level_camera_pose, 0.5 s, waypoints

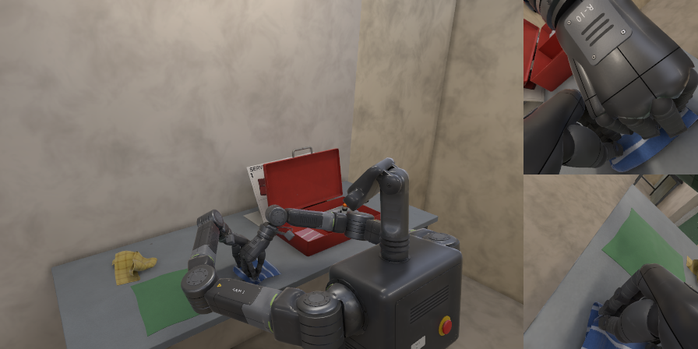R -33 749 1044, 1 100 0, -83 1 -55, 0, tips 15 39 125, 21 51 126, 4 50 126, -13 47 122, -28 49 109. L -82 749 1118, 1 100 0, -83 1 -55, 0, tips 14 -38 126, 19 -53 126, 4 -52 127, -13 -47 122, -28 -49 109. Base. Camera 782, 0 34 94, 100 1 0
R492687511501600500417501445000t500500500i500500500m500500500r500500500l500500500 L479687529501600500417501445000t500500500i500500500m500500500r500500500l500500500 B500500500

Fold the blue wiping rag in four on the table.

R490689510500600500417500445000t503526489i499485494m501493497 L478689528501600500417501445000t504472489i501516494m501508496r500499500l500499500
